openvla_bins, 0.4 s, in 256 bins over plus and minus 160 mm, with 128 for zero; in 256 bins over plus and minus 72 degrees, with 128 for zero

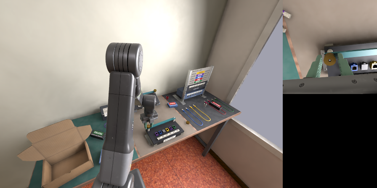R 51 228 806, 0 82 57, 92 -22 32, 36. Base. Camera 731, 0 -82 -57

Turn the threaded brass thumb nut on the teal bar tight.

128 127 128 128 59 81 83 128 128 128
